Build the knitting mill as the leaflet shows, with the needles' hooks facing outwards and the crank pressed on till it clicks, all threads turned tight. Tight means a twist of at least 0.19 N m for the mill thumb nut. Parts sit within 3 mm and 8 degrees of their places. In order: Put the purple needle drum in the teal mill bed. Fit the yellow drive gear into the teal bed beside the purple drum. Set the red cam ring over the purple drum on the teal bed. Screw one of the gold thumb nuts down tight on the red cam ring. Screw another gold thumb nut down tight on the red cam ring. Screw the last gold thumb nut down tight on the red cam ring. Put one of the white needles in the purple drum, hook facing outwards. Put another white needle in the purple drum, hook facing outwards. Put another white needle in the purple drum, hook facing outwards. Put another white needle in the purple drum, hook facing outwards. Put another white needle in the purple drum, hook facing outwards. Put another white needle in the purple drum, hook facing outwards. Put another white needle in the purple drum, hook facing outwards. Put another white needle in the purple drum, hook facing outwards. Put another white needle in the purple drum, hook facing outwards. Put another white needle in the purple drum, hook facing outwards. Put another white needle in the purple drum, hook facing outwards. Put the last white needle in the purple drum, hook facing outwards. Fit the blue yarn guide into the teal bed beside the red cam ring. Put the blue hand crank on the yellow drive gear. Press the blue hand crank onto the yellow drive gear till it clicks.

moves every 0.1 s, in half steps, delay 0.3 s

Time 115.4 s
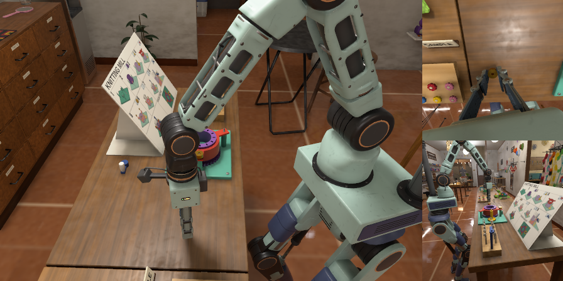C539 R485659369500600500475500597024e539524385

R535468622500414500500
R535468618502414500500
R533468616502416500500
R529472608502422500500
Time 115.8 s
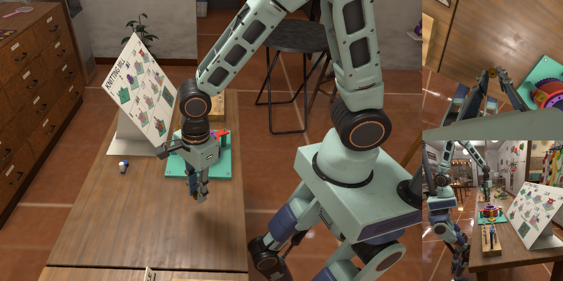C539 R492653393500600499427501569024e549519398

R526476601502426500500
R528476603502424500500
R533474612502420500500
R533474616502418500500
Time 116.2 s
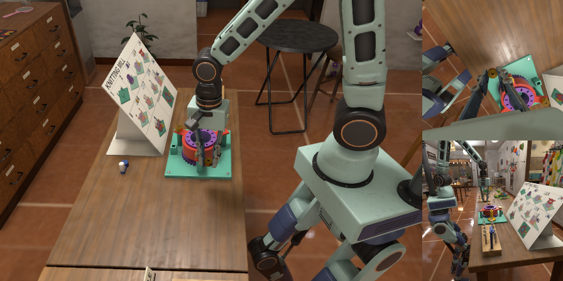C539 R498646417500600499401500516024e559516405

R530476608502422500500
R526480593502432500500
R520488573502446500500
R515502551502462500500
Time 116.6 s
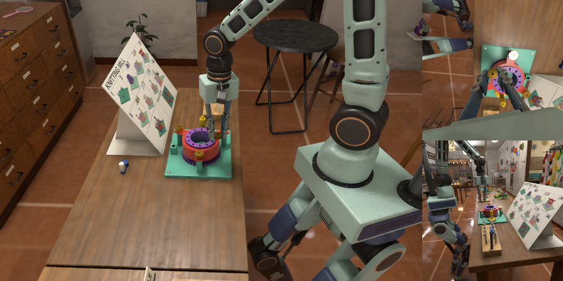C539 R505641440500600499409500459024e564515410

R508518532502476500500
R505526522502482500500e498508534
R505526516500488500500e506508542
R505526512500494500500e502508534
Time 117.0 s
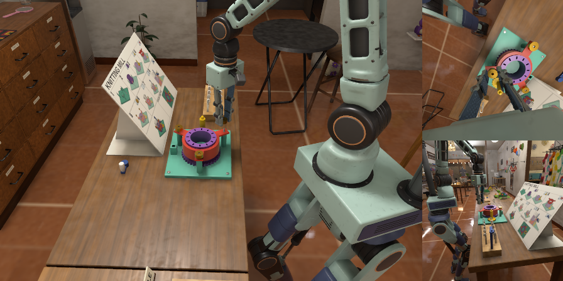C539 R509640454500600499429500430024e564516414

R500520504500496502500
R498510498
R500502498500500500500
hold
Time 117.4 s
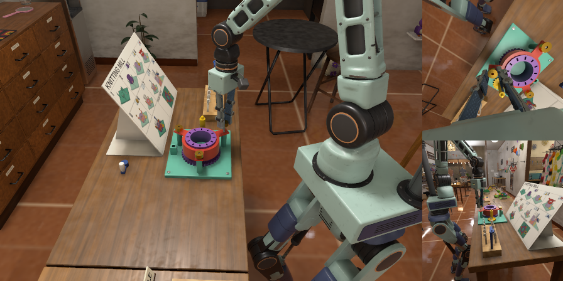C539 R510646458501600500435500424024e564517422

hold
hold
R502504500
R502510502
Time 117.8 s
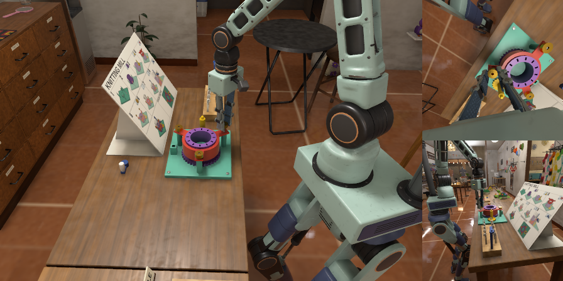C539 R509646458500600500435500424024e564518422

R500512502
R500512500
hold
hold
hold
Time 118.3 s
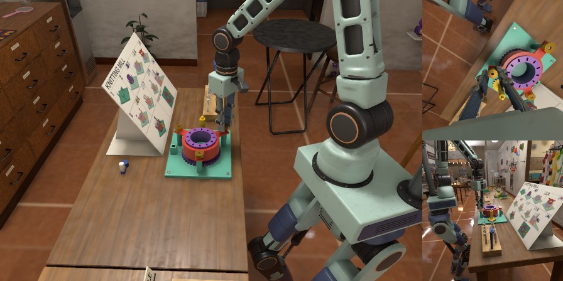C539 R510648458500600500435500424024e563518423

hold
R500506500
R500510500500502500500
R500508500500516500500
R500506500500534500500
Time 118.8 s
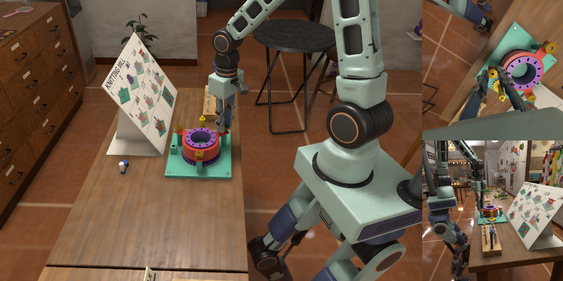C539 R510649458500600500435500424024e563518424

R500506500500558500500
R500506500500578500500
R500506500500596498500
R500506500500608498500
